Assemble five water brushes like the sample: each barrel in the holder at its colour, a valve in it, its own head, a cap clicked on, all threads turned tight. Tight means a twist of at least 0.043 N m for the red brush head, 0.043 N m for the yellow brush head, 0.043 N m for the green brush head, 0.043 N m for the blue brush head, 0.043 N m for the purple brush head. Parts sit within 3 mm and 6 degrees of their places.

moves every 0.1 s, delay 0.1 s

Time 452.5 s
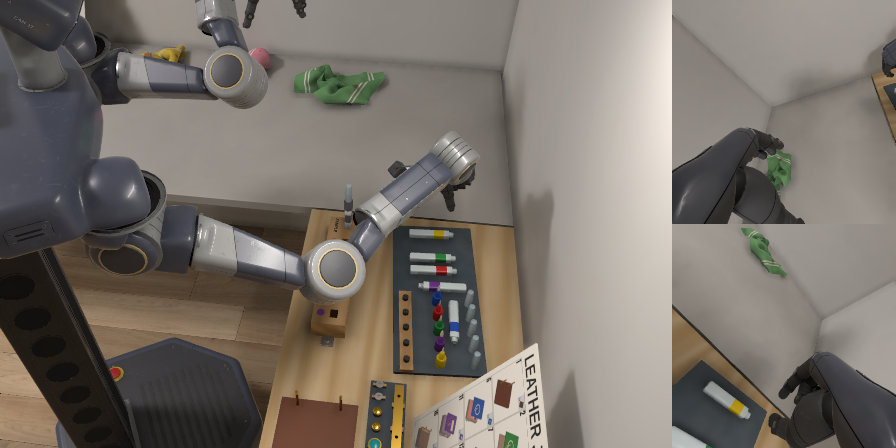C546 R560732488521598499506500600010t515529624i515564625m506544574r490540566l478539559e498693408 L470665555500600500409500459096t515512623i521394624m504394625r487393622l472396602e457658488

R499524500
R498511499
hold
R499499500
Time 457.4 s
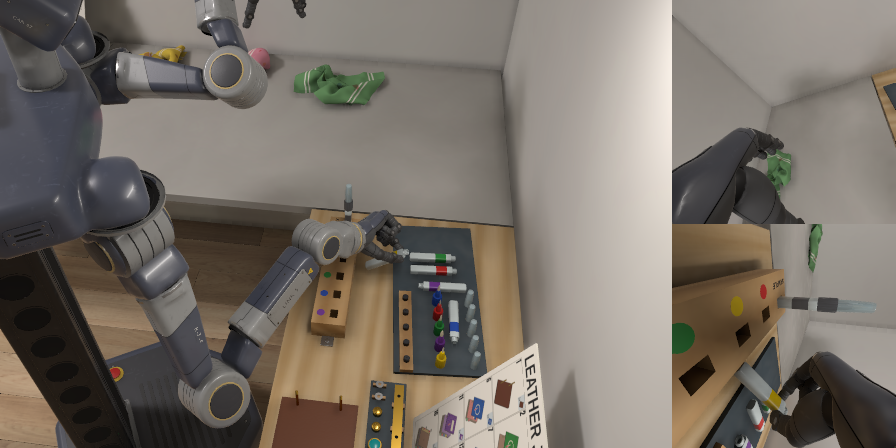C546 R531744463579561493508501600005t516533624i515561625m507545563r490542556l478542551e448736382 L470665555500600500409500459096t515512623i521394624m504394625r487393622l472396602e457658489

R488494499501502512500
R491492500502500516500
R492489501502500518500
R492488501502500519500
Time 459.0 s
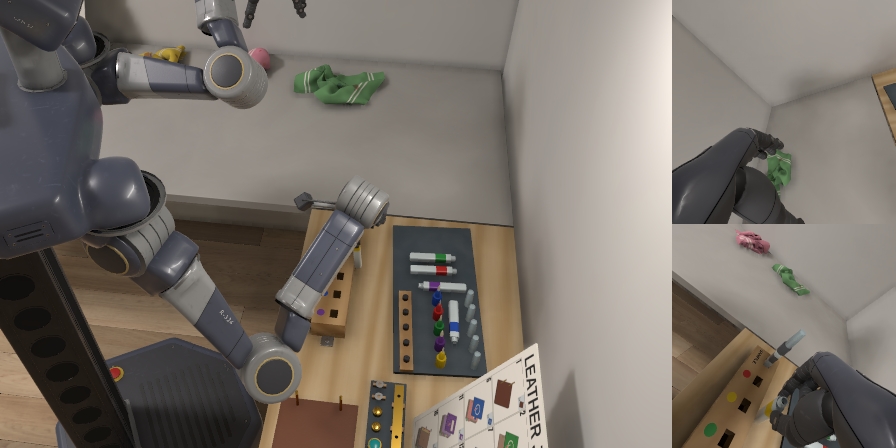C546 R512732465500600500512500599005t515533624i515561625m507545563r490542556l478542551e475722385 L470665555500600500409500459096t515512623i521394624m504394625r487393622l472396602e457658489

R489486501
R484495502
R486499502
R493500500
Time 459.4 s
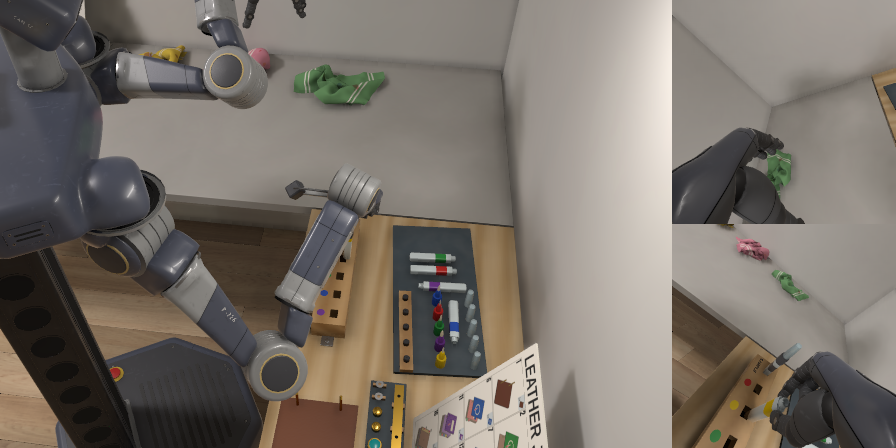C546 R508726465500600500512500599005t516533624i515561625m507545563r490542556l478542551e477720385 L470665555500600500409500459096t515512623i521394624m504394625r487393622l472396602e457658488

R498500500
hold
hold
hold
R499500500
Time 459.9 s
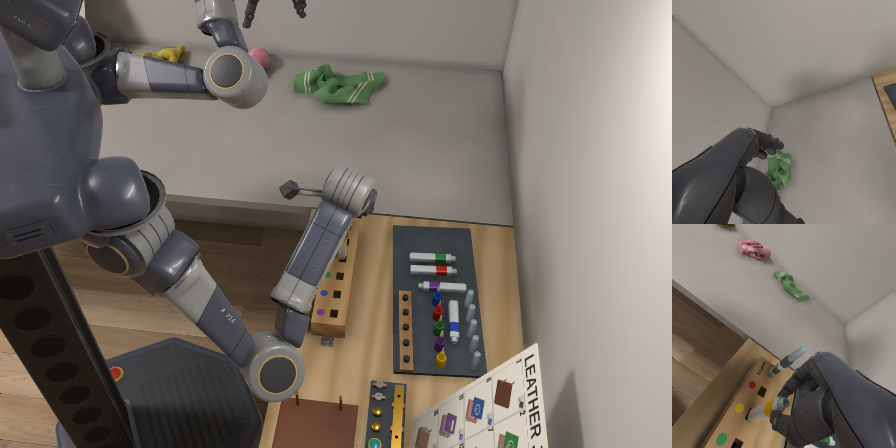C546 R506726465500600500512500599005t516533624i515561625m507545563r490542556l478542551e476721385 L470665555500600500409500459096t515512623i521394624m504394625r487393622l472396602e457658488

R498502500501499498500
R497504500502499496500
R497505500503500496500
R498505500
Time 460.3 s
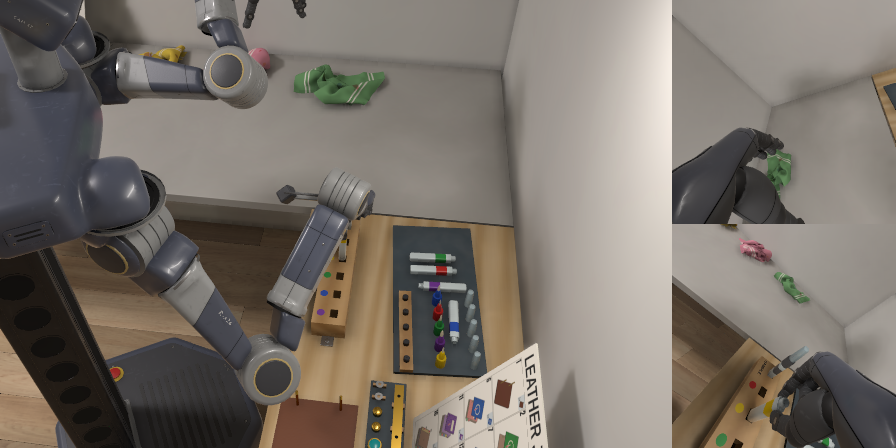C546 R506728465503600502511497599005t516533624i515561625m507545563r490542556l478542551e474722385 L470665555500600500409500459096t515512623i521394624m504394625r487393622l472396602e457658488

R498505500
R499505500
R500505500
R499505500
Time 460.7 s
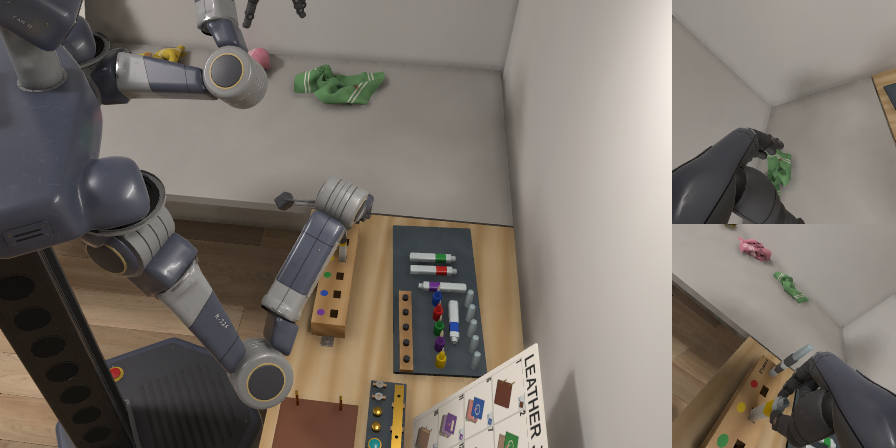C546 R506730465504600503512496599005t516533624i515561625m507545563r490542556l478542551e471725384 L470665555500600500409500459096t515512623i521394624m504394625r487393622l472396602e457658488

R499505500
R499505500
R499505500
R499505500
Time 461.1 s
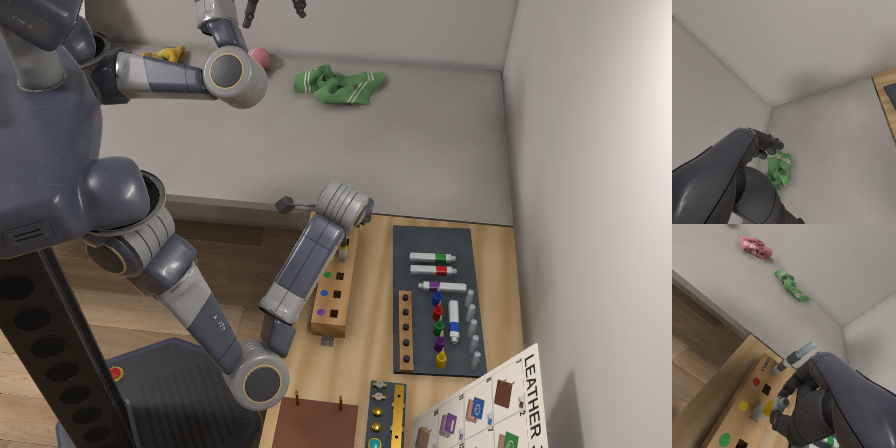C546 R506733465504600504512496599005t516533624i515561625m507545563r490542556l478542551e469726384 L470665555500600500409500459096t515512623i521394624m504394625r487393622l472396602e457658488

R499505500
R499505500
R499505500
R499505500
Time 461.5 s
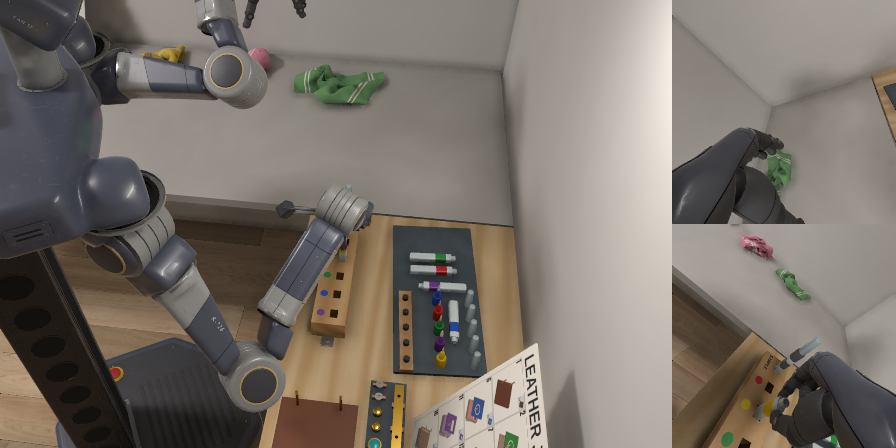C546 R506735465504600503512496599005t516533624i515561625m507545563r490542556l478542551e468727384 L470665555500600500409500459096t515512623i521394624m504394625r487393622l472396602e457658488

R498505500
R499504500
R499501500500500499500
hold
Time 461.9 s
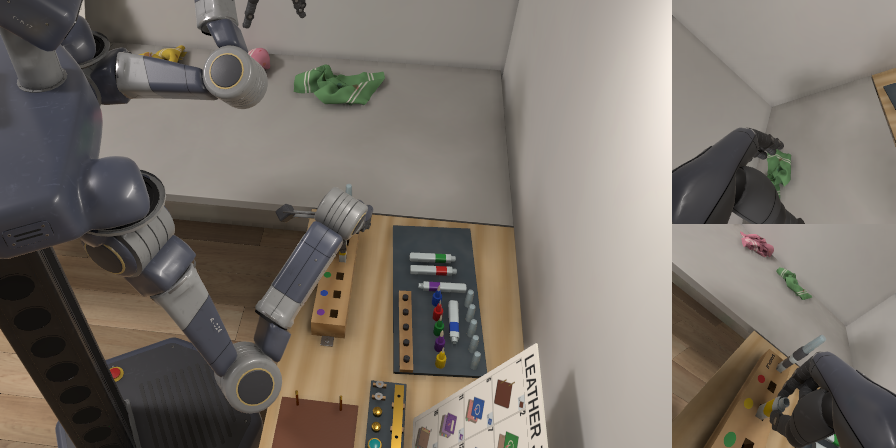C546 R506737465504600504512496599005t516533624i515561625m507545563r490542556l478542551e466728385 L470665555500600500409500459096t515512623i521394624m504394625r487393622l472396602e457658488

hold
Rt500509498r500501500
Rt500504499i501495499
Rt500499500i500501500r500499500
Rt500499500i500502500r500499500
Rt500497500i499503500
Rt500497500i500503500
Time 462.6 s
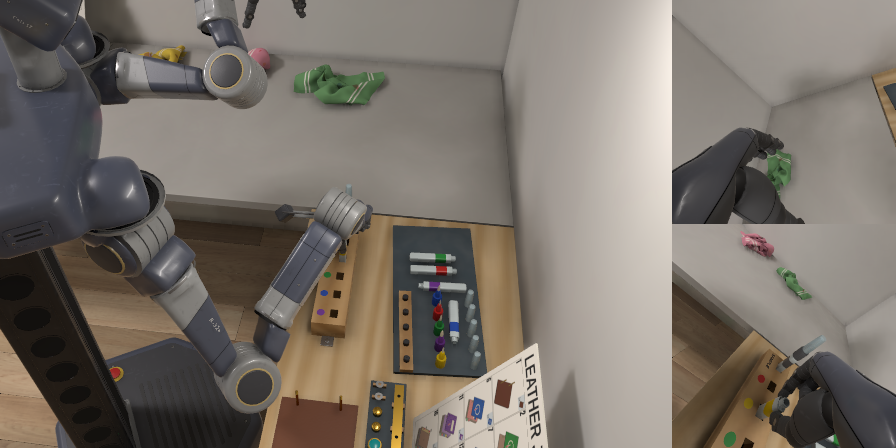C546 R506737465505600504512496599007t515531624i516562625m507545563r490542556l478542551e466728385 L470665555500600500409500459096t515512623i521394624m504394625r487393622l472396602e457658488

hold
Rt500498500i500502500m500500502r500498502l500499501
Rt500498500i500502500m500498507r500499506l501498505
R500495500m500499508r500499505l500499504
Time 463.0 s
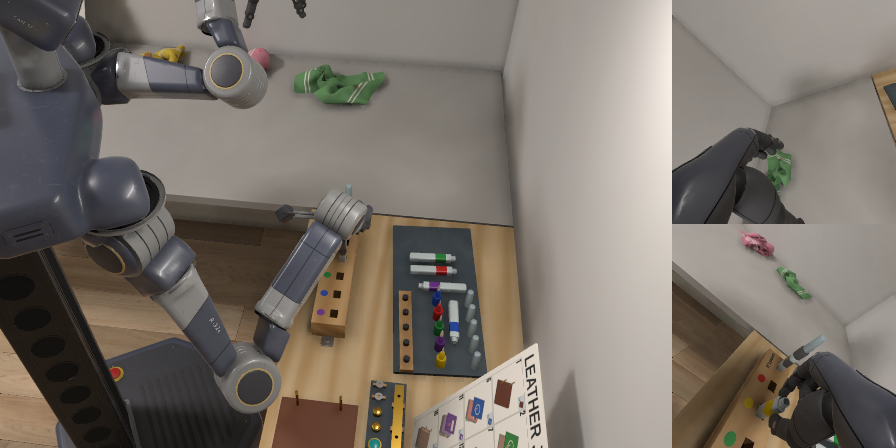C546 R506737465505600503512496599012t515528624i515565625m507545563r490541556l478541551e466729385 L470665555500600500409500459096t515512623i521394624m504394625r487393622l472396602e457658489

R501488499r500500504l500500505
R512489496500499498500m500501504r500500502l500499504
R527496492499499496500m500500504r500500505l501499504
R538503489498499494500t500501500i500499500r500500504e513488494
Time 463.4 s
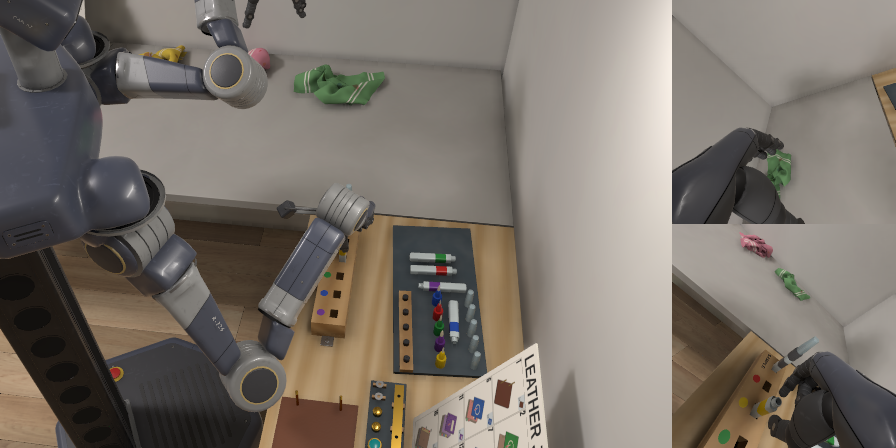C546 R508734465506600503511496599013t515527624i515567625m507544571r490540562l478540557e469727384 L470665555500600500409500459096t515512623i521394624m504394625r487393622l472396602e457658488

R542508488498499493500t500506499i500494499m500499500r500500501l501500500e512489494
R542511487498499492500t500501500i500499500m500500501r500500501l500500501
R542512487498499492500t500504499i500495499m500500499r500500499l500500499
R541513488498498492500t500499500i499500500m499500501r500500501l500500501
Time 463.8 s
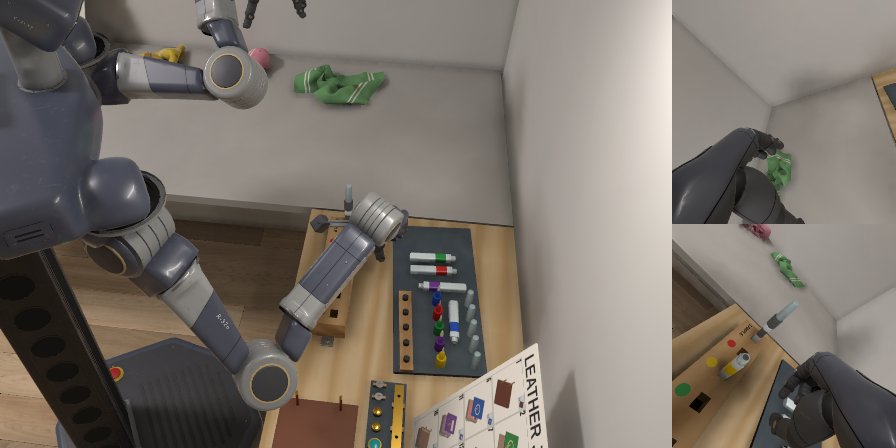C546 R526737459515599501509498600008t515530623i516564625m507543573r490540565l479539559e474722382 L470665555500600500409500459096t515512623i521394624m504394625r487393622l472396602e457658489

R540513489498498492500t500504499i500495499m500500499r500500499l500500499
R534511490498499493500t500499501i500501501m500500501r500500501l500500501
R524508493499500495500t501503500i501497499m500500499r500500499l500500499
R512503496t500499501i500501500m500500501r500500501l501500500
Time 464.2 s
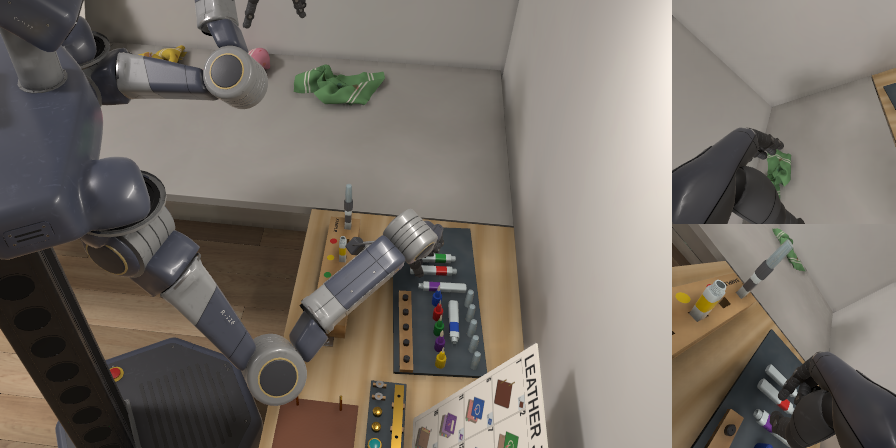C546 R544743454525597498507500600006t515532623i515562625m507543573r490540565l478539559e477719383 L470665555500600500409500459096t515512623i521394624m504394625r487393622l472396602e457658489

R503500499t500498501i499503501l501500500
Ri499504501
Rl500500501
R499499500t500499500
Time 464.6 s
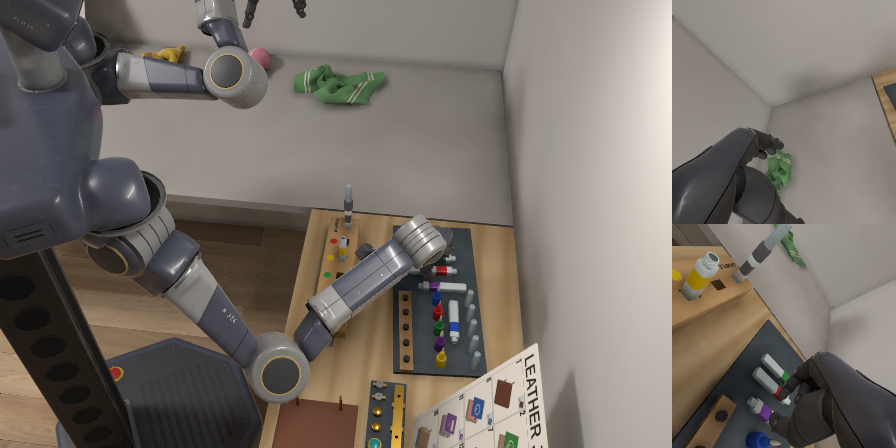C546 R548744453528596498507500600009t515530624i515564625m507543574r490540566l479539559e478718383 L470665555500600500409500459096t515512623i521394624m504394625r487393622l472396602e457658489

R499504500
R500512500
R500518501500499500500
R499520501
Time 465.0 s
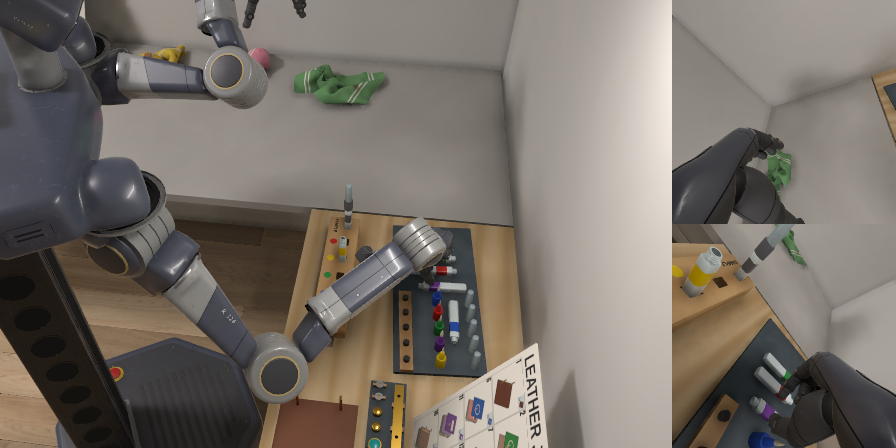C546 R548747453527596498507500600010t515529624i515565625m507543574r490540566l479539560e477719384 L470665555500600500409500459096t515512623i521394624m504394625r487393622l472396602e457658489

R498517500e496503500
R498511500
R499506500
hold
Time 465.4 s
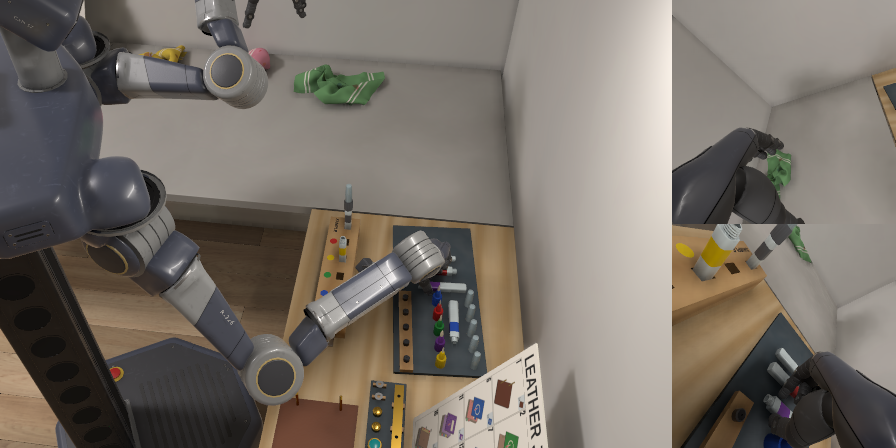C546 R548754453528596498506500600010t515529624i515565625m507543574r490540566l479539560e475721384 L470665555500600500409500459096t515512623i521394624m504394625r487393622l472396602e457658489

hold
Rt500505500i500496500
hold
Ri500496500
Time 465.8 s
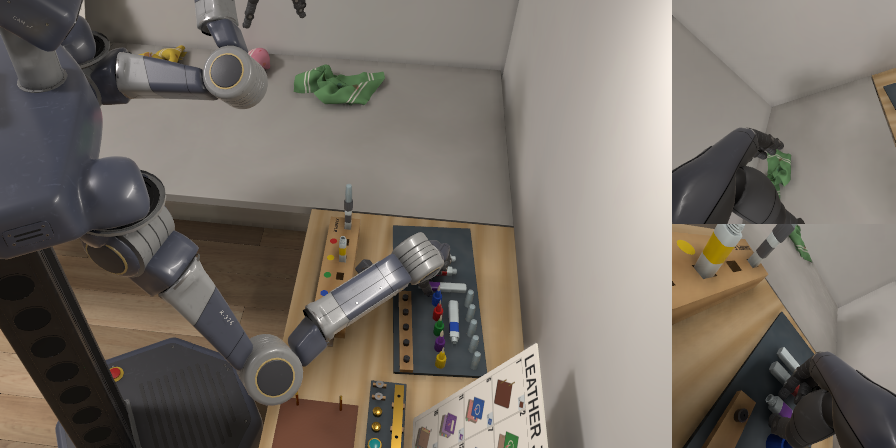C546 R548755453528596498506500600009t515529625i515563625m507543574r490540566l479539560e475721384 L470665555500600500409500459096t515512623i521394624m504394625r487393622l472396602e457658488

Rt500506499i500496500
Rt501505499i501497499
Rt501509498i501493498m500500498r500500498l500500498
Rt502512496i502489496m500500497r500500497l501500497
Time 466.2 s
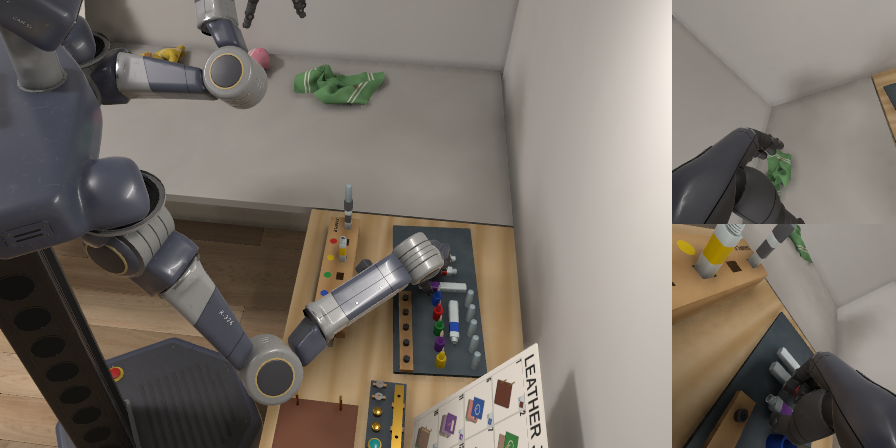C546 R548754453528596498506500600006t515532625i516561625m507543574r490540566l479539560e475721384 L470665555500600500409500459096t515512623i521394624m504394625r487393622l472396602e457658488

R499500500m500500497
Rt502513496m500500497r500500497l501501497
Rt501509498i501493498m500500497r500500497
Rt501510498i501492498m500500497l500500498
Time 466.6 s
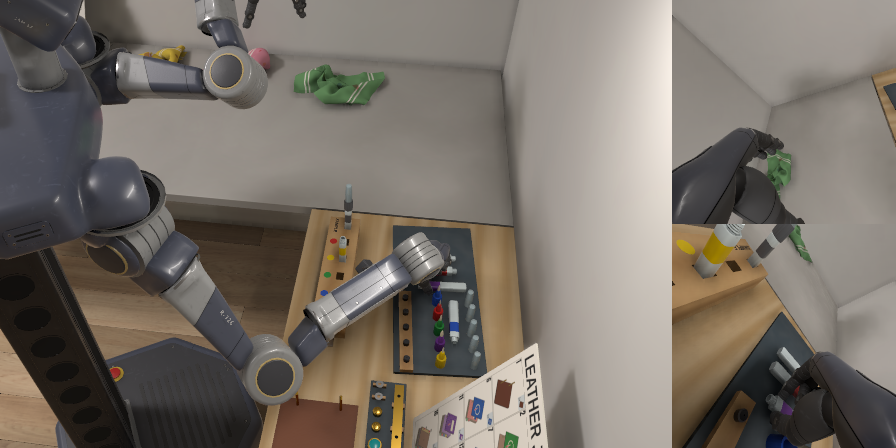C546 R548755453528596498506500600005t515532624i516560625m507544570r490540562l479539556e475721384 L470665555500600500409500459096t515512623i521394624m504394625r487393622l472396602e457658489

Rt501511497i501490497m500500497r500500497l500500498
Rt501510497i501491497m500500497l500500498
R499498500t502511497i502489497m500500497r500501497l500501498
R497491500t501510497i501490497m500500497l500501498
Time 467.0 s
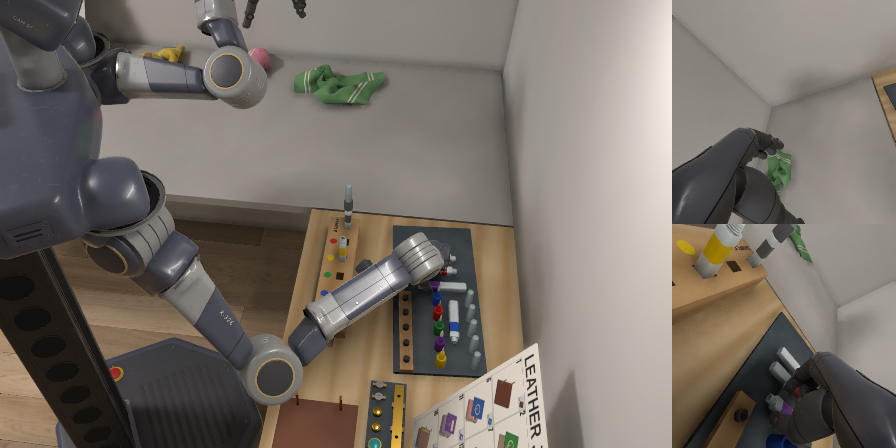C546 R548755453527596498506500600005t515533624i515561625m507544567r490540559l479540554e475721384 L470665555500600500409500459096t515512623i521394624m504394625r487393622l472396602e457658489

R491482499t501507498i501494498
R476477495501501502500t501506499i501495499m500501499r499502499
R460477492501501504500m500500501r499501500l500500501
R452478491501501508500i501494498r500501501
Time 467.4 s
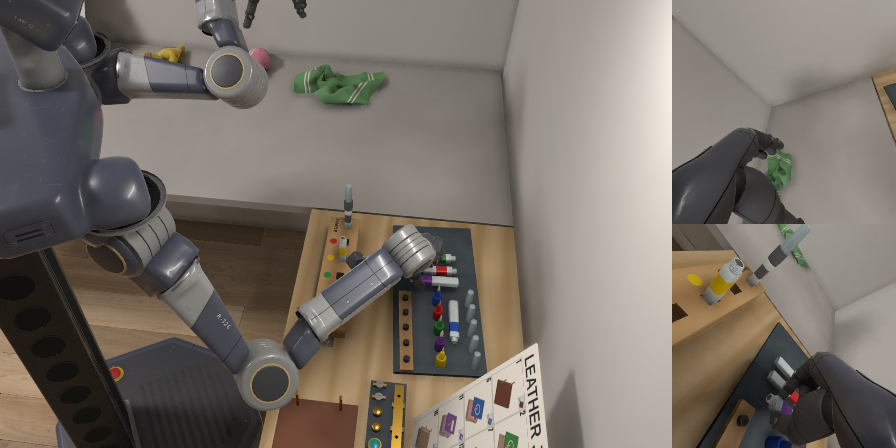C546 R541747452526597499507499600005t515532625i516561626m507544564r490542557l479541552e473722382 L470665555500600500409500459096t515512623i521394624m504394625r487393622l472396602e457658489

R451479491501501511500t501507498i501492498r500500501e488505490
R450481490501501513500t501508497i501491497m500501500e488504491
R449484489500501514500t501510497i501490497m500501499r500501498l500501499e486506493
R449485489501501513500t501511497i502489497m500501498e485507496
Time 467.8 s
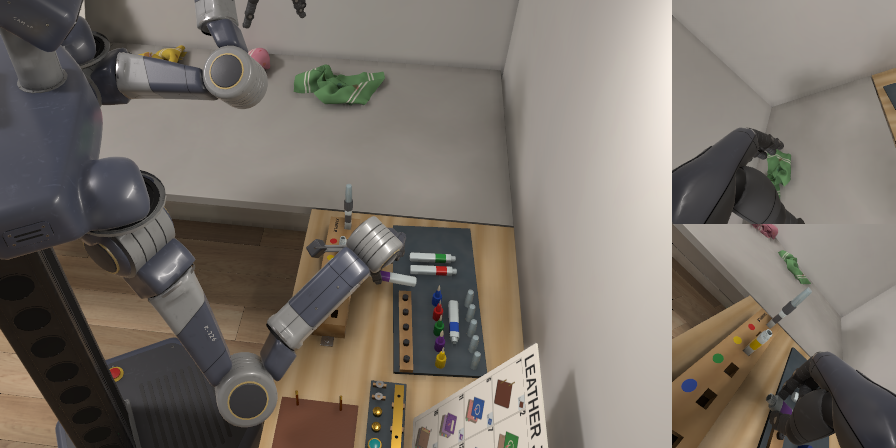C546 R519739448510599500508499600005t515533624i516561625m507544565r490542558l478541553e466726378 L470665555500600500409500459096t515512623i521394624m504394625r487393622l472396602e457658489

R448486489501501513500t501512496i502488496l500501498e483509497
R448488489501501513500e481509499
R448490488501501514500t501512497e479506494
R447494488501501514500r500500499e476502484
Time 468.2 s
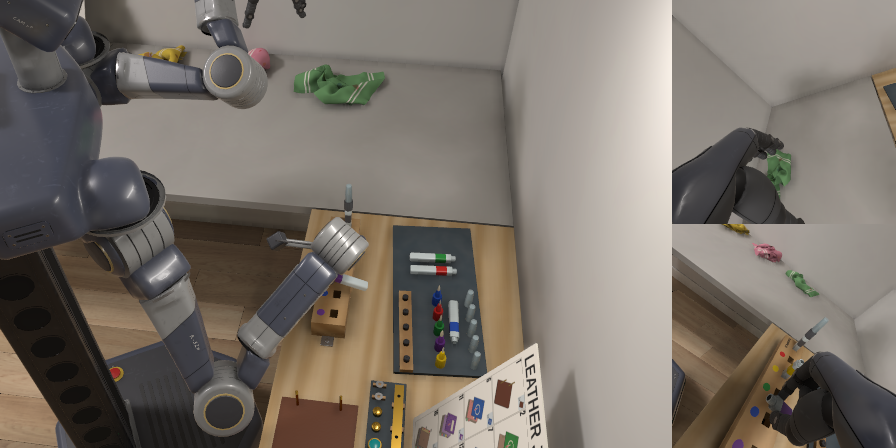C546 R497734443492600502510499599005t515533624i516561625m507545563r490543556l478542551e458730376 L470665555500600500409500459096t515512623i521394624m504394625r487393622l472396602e457658489

R449500487501501513500e471500478
R454513485501501513500e462500479
R463523486501501513500e457504489
R483525491e469505499
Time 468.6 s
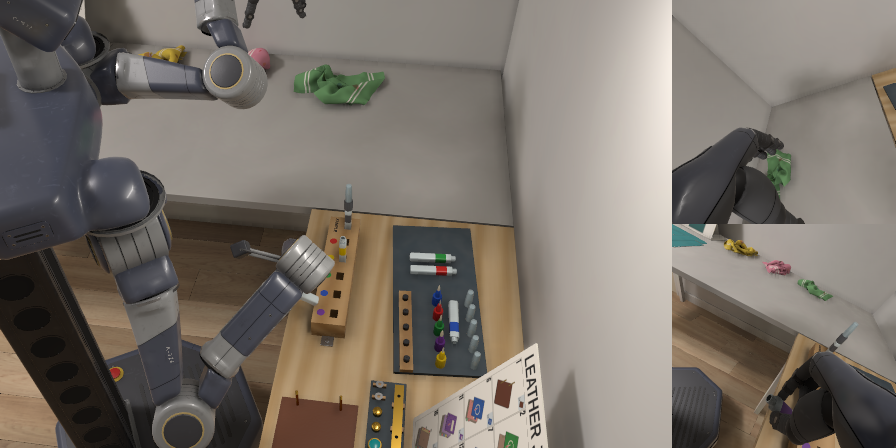C546 R476736437474596504512500599005t515532625i516560625m507545563r490543556l478542551e443731369 L470665555500600500409500459096t515512623i521394624m504394625r487393622l472396602e458658489

R503520495500500501500
R513504497499499494500t501511497i501491497m500500499
R515489498498500490500t501507498i501494498
R516484498498500488500t501506499i501495499m499500501r500500502l501499501
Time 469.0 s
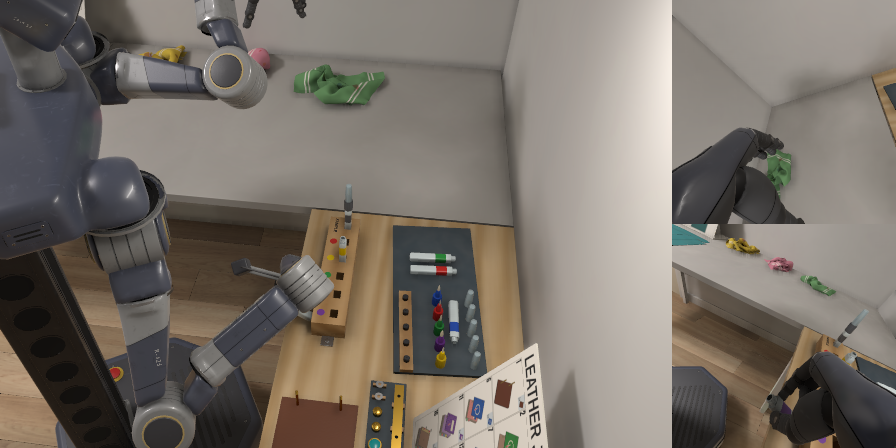C546 R477741434475597503512500599005t515533625i516561625m507545563r490543556l478542551e436732368 L470665555500600500409500459096t515512623i521394624m504394625r487393622l472396602e458658489

R518485497498500487500m499499503r500499502l501499502
R519488497499500487500t500506498r500499503
R519490498499500488500l500500502
R516490498499500492500
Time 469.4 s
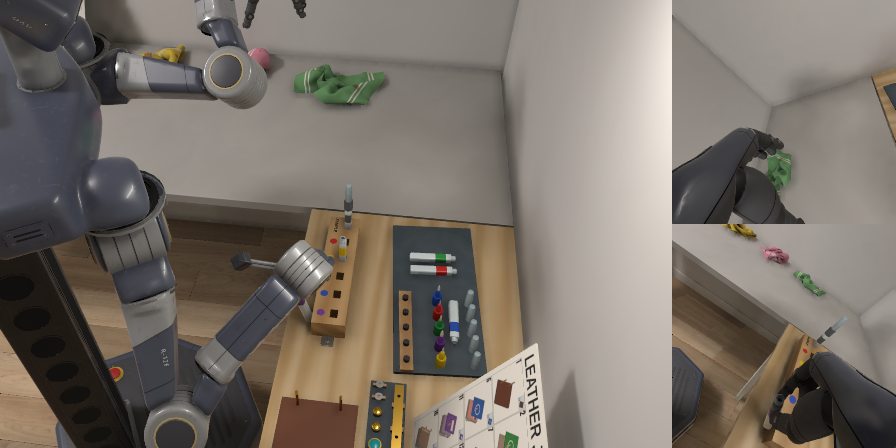C546 R486736433494600501512500599005t515533625i516562626m506544565r490542558l479541553e442729365 L470665555500600500409500459096t515512623i521394624m504394625r487393622l472396602e457658489

R511488499499500495500
R505484499
R503481500
R509485499
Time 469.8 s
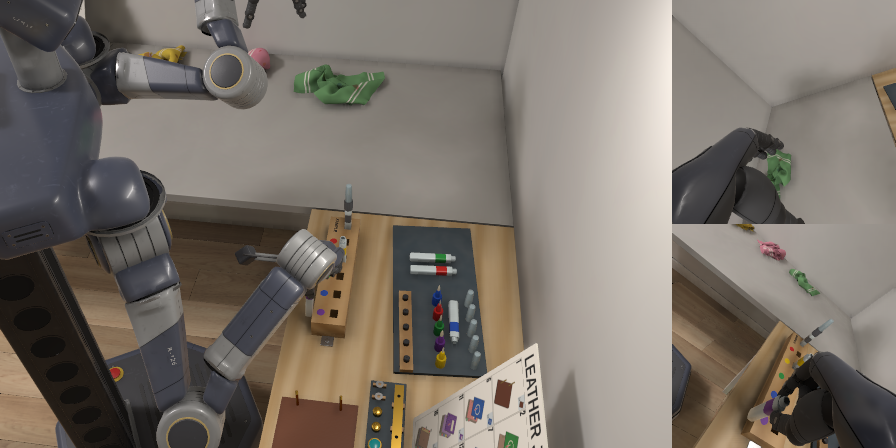C546 R491730432500600500512500599005t515533624i516562626m506544565r490542559l478541554e448725362 L470665555500600500409500459096t515512623i521394624m504394625r487393622l472396602e457658489

R517491497
R520496497
R517500498
R509501499
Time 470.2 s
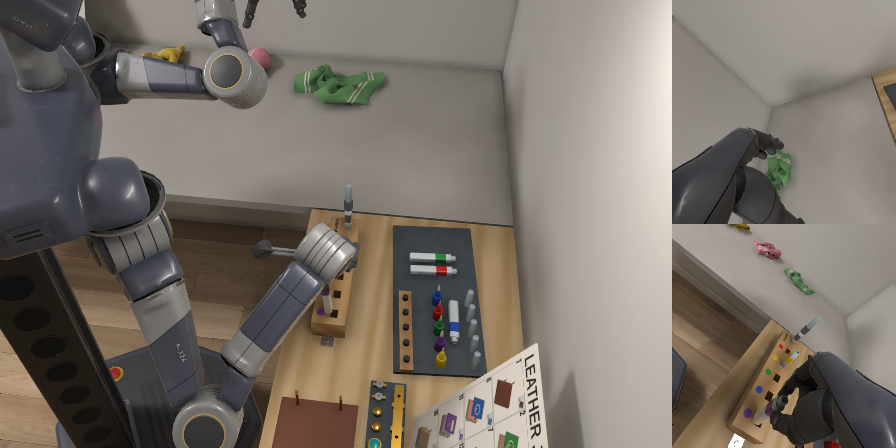C546 R499727431500600500512500599005t515533624i516562626m506544565r490542559l478541554e455721361 L470665555500600500409500459096t515512623i521394624m504394625r487393622l472396602e457658489

hold
R499499500
Rt501505499i500493498m500500501
R499500500
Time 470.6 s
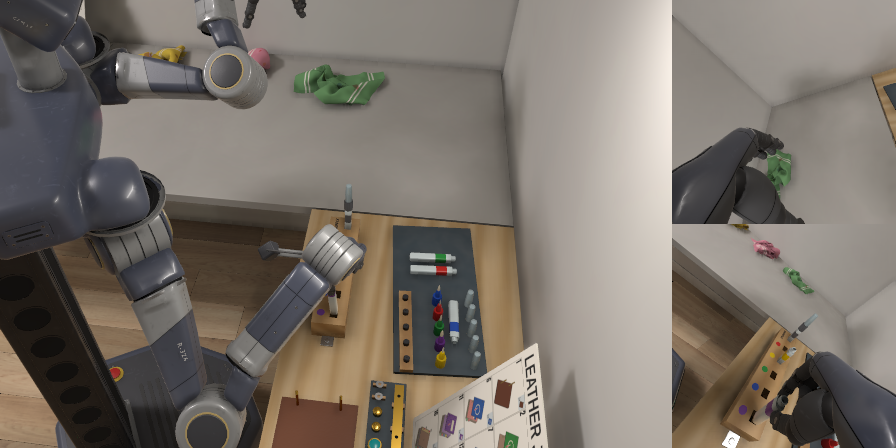C546 R500727431500600500512500599005t515533624i516562626m506544565r490542559l478541554e456720361 L470665555500600500409500459096t515512623i521394624m504394625r487393622l472396602e457658489

R501502500502501503500
R503503499504501505500
R504503499504501506500
R503504499503501505500
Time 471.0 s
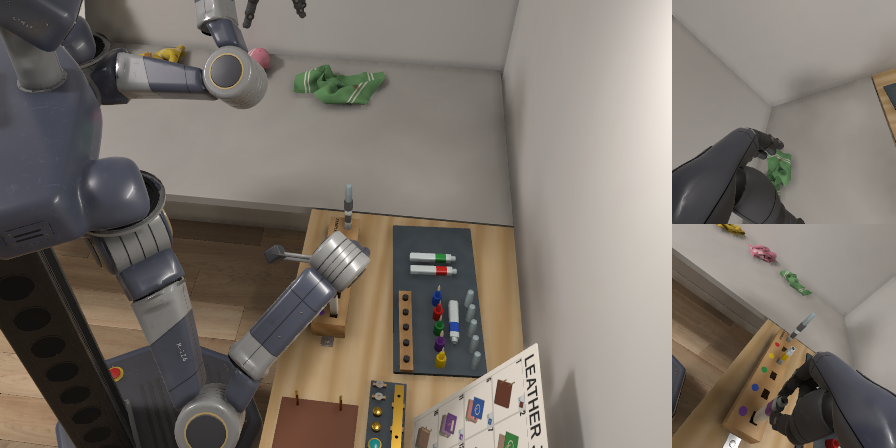C546 R501728431495600504513497599005t515532625i515561626m506544566r490542559l478541554e456721361 L470665555500600500409500459096t515512623i521394624m504394625r487393622l472396602e457658489

R501505500502500503500
R499505501
R499505501e498500499
R499505500
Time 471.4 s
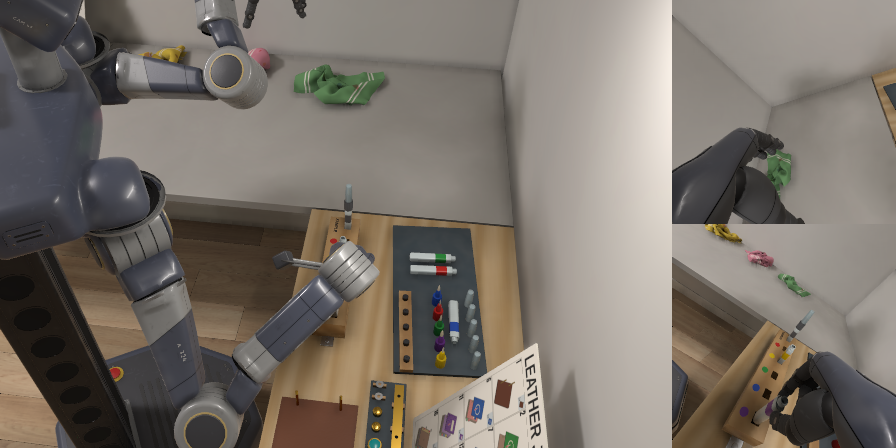C546 R502730431491599506514495599005t515532625i515561626m506544566r490542559l478541554e455722362 L470665555500600500409500459096t515512623i521394624m504394625r487393622l472396602e457658489

R499504500
R498505501
R499505501
R499505500
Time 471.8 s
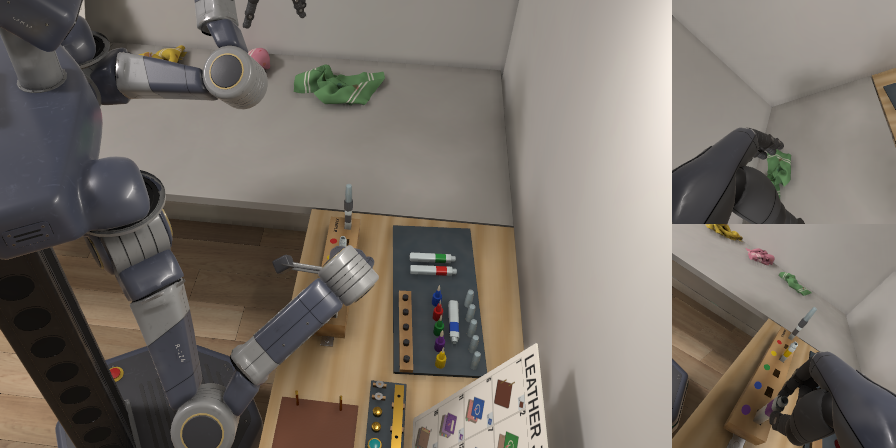C546 R502733431491599506514495599005t515532625i515561626m506544566r490542559l478541554e454723362 L470665555500600500409500459096t515512623i521394624m504394625r487393622l472396602e457658489

R499505500
R499505500
R499505501
R499505501
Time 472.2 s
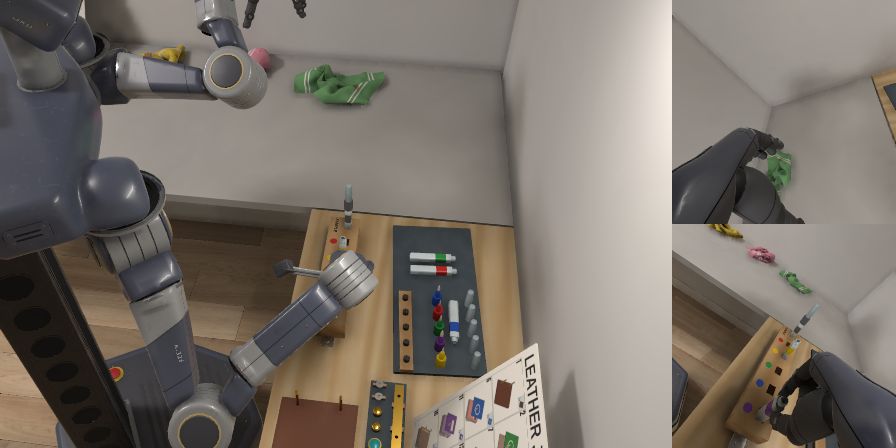C546 R502735431491599506514495599005t515532625i515561626m506544566r490542559l478541554e452724363 L470665555500600500409500459096t515512623i521394624m504394625r487393622l472396602e457658489

R498505500
R498505500
R499504500
hold
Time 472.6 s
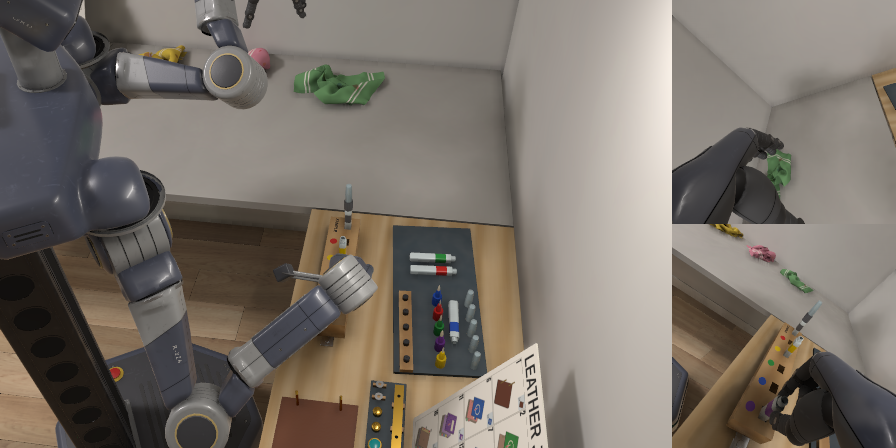C546 R502738431491599506514495599005t515532625i515561626m506544566r490542559l478541554e451725364 L470665555500600500409500459096t515512623i521394624m504394625r487393622l472396602e457658489

R499501501t500506499i501493498
Rt500507498i501492497
Rt500508498i501491497m500501499r500500499l500500499
R499499500t501510497i502489497m500501498r499501498l500500498
Rl500501498
Rm500500498r500501498
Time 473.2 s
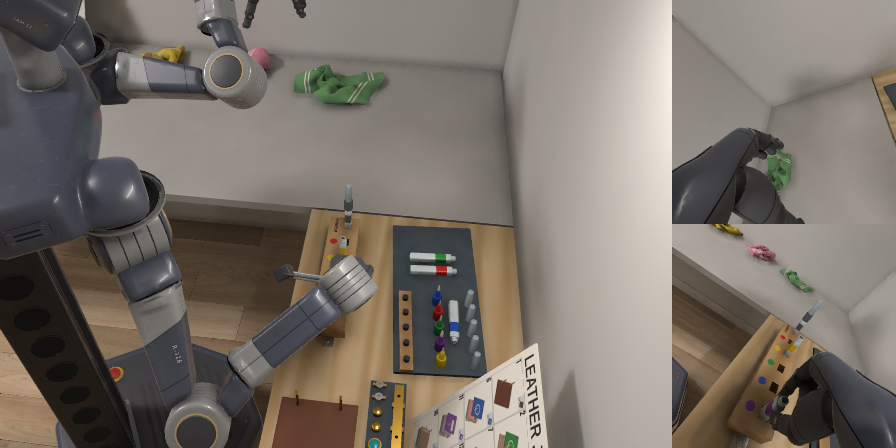C546 R502738431491599506514495599005t515532625i515561625m506545565r490542558l478541553e451725364 L470665555500600500409500459096t515512623i521394624m504394625r487393622l472396602e457658489

hold
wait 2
Rt500506499i500494498
Rt500501500i500499500
Rt500499500i500501500
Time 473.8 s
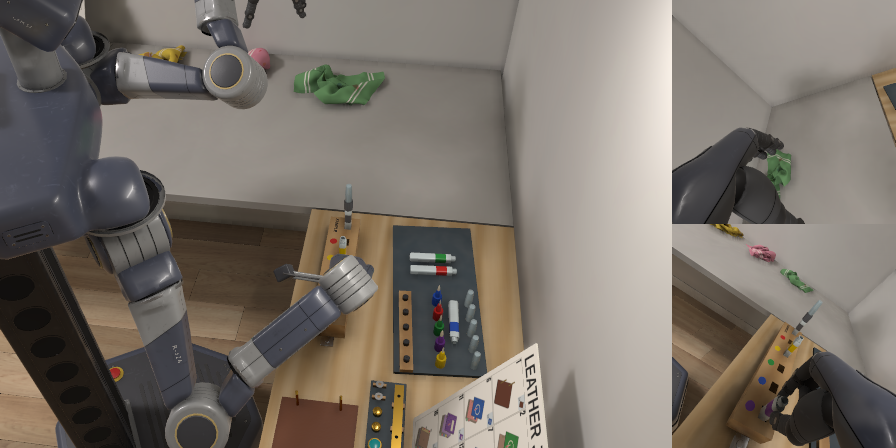C546 R502738431491599506514495599006t515532625i516561625m506545563r490543557l478542551e451725364 L470665555500600500409500459096t515512623i521394624m504394625r487393622l472396602e457658489

Rt500498500i500503500
Rt500496500i500503500
Rt500495500i500505500m500500502r500499501l500499501
Rm500498504r500498504
Rt500498500m500499507r500499504l500499503
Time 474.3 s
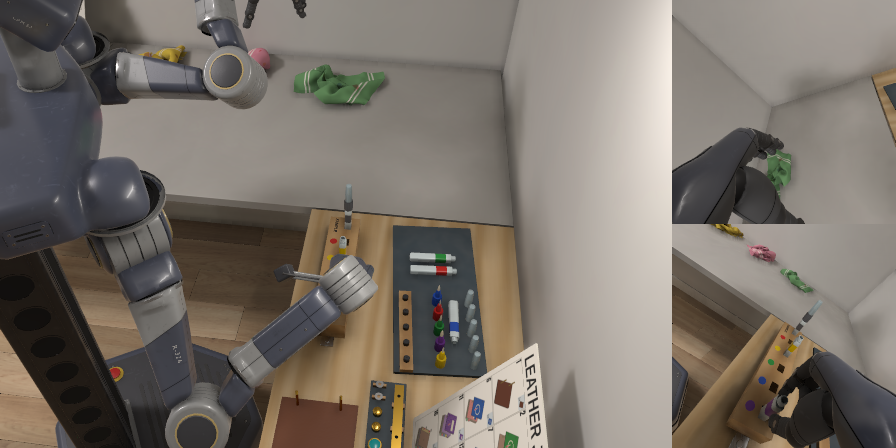C546 R502738431491599506514495599012t515528625i516565626m506545564r490543557l478542552e451725364 L470665555500600500409500459096t515512623i521394624m504394625r487393622l472396602e457658489

Ri499501500m500500505r500499503l501498506
Rm500500503r500500502
R499496501m500500502r500500502l500500503
R500488501m500500502r500500502l500500502
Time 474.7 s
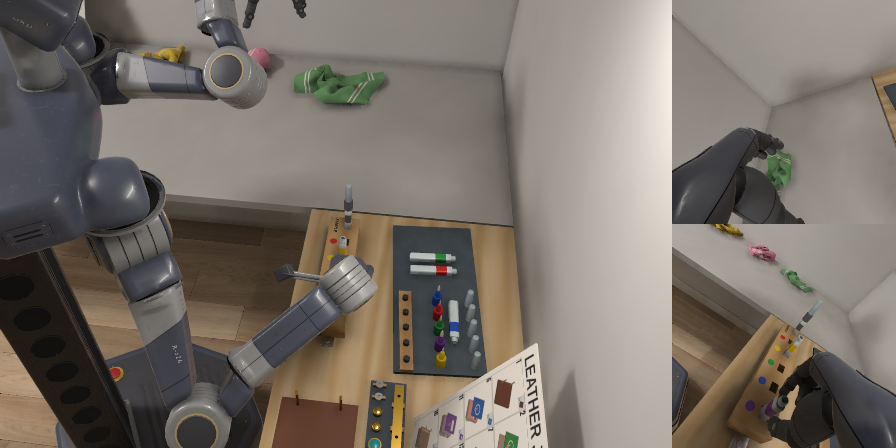C546 R502738431491599506514495599015t515526625i515568626m506543570r490541561l478539557e451725364 L470665555500600500409500459096t515512623i521394624m504394625r487393622l472396602e457658489

R506483505m500500502r500500502
R521485515499500498500m500500502r500500502
R534490525499499497500t500504499i500496499m500500503r500499503l501500501
R539498530499498497500t501509498i501492498m500501501r500499501l501500499
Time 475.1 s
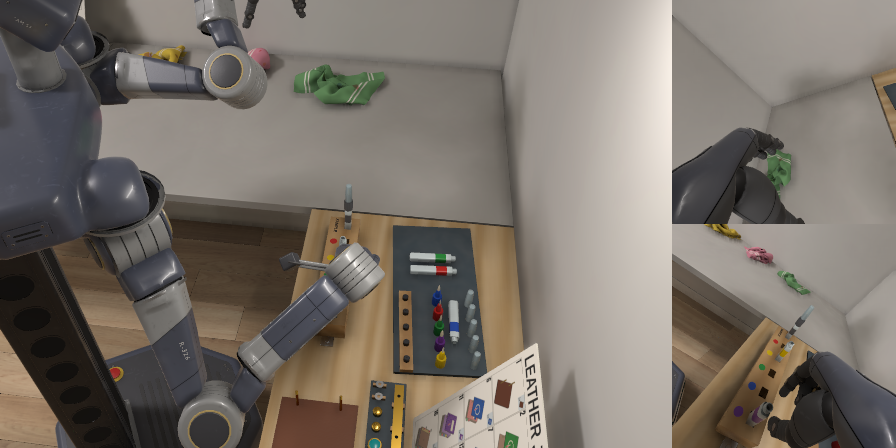C546 R506732434492600506514496599014t515526625i515568626m506543572r490541564l478539559e459721364 L470665555500600500409500459096t515512623i521394624m504394625r487393622l472396602e457658489

R540504530499498496500t500503499i500497499m500501501r500499502l501500500e537482516
R540507530499499496500t501504499i501496499m500500499r500500499e533483518
R540509530498499495500t501506499i501494499m500500497r500500497l500500498e531484523
R540511529498499495500t501508498i501492498e529485526
